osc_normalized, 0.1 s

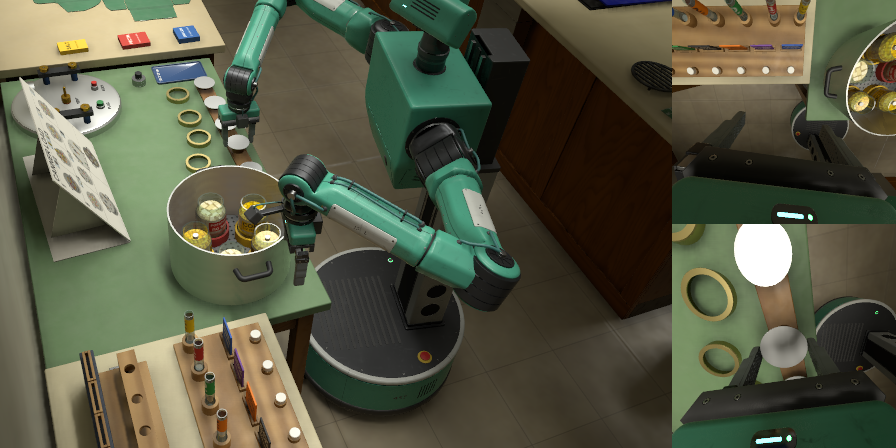R 471 -276 55, 0 0 -100, -99 -16 0, 67. L 455 444 344, 0 0 -100, -1 -100 0, 110. Base. Camera 698 1337 1392, -24 -66 -71, -97 22 12

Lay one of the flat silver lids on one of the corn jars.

[0.000, 0.110, 0.121, 0.001, -0.004, -0.044, -0.15, 0.000, 0.000, 0.000, 0.000, 0.000, 0.000, -1.00, 0.000, 0.000, 0.000]
